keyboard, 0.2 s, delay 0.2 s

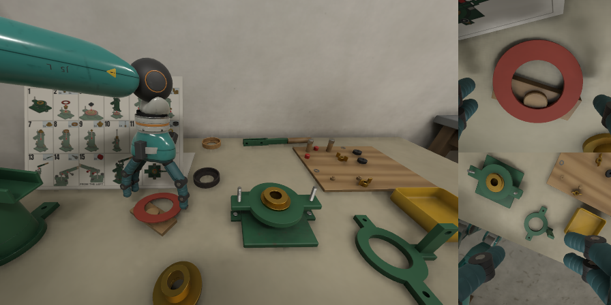R 247 -79 235, -1 100 0, 87 0 49, 58, tips 0 -38 145, 12 37 147, -12 37 147. L -162 265 269, -11 98 -19, 96 5 -27, 117, tips 0 68 145, 12 -66 147, -12 -66 147. Base. Head 0 30. Camera 309, 0 50 87, 100 0 0

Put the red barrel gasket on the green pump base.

L> f3
